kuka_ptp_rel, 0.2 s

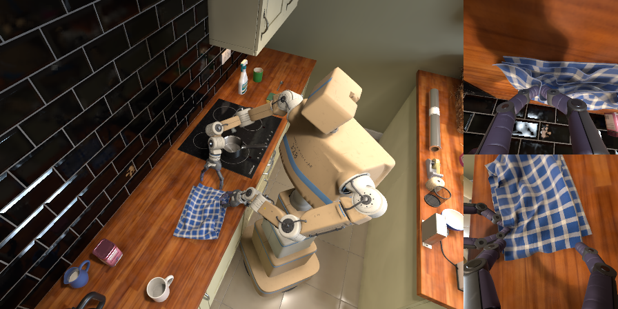R joints 32 36 -29 87 -76 -28 157, 439 -242 989, 27 40 -88, 63 -76 -15, 110, tips 0 -63 146, 0 63 147. L joints 48 -8 -98 64 -9 -40 -3, 411 -146 948, 52 -49 -70, 56 81 -16, 0, tips 0 7 147, 0 -8 148. Torso joints 700. Camera 625 515 2165, -24 -60 -77, -94 34 3

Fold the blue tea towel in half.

R: GRIP(109.8)
L: PTP_REL {A1 0.63, A2 0.57, A3 1.10, A4 1.64, A5 -1.35, A6 -0.98, A7 0.30}
